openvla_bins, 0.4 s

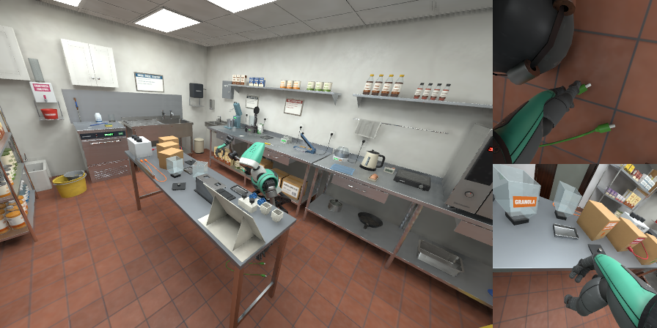R -279 -89 1932, -6 97 25, -97 0 -24, 31, tips 15 24 124, 24 70 125, 6 70 125, -10 40 66, -21 39 60. L 150 981 1807, -1 92 -40, 18 -39 -90, 0, tips 64 -96 80, 23 -80 105, 5 -84 111, -14 -79 105, -32 -69 92. Base. Camera 1679, 9 -92 -38

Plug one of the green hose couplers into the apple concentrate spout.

128 128 128 128 128 128 83 128 128 128 128 128 128 128 128 128 128 128 128 128 128 128 118 128 116 115 183 139 0 128 128 128 128 128 128 128 128 128 128 128 128 128 128 128 128 128 128
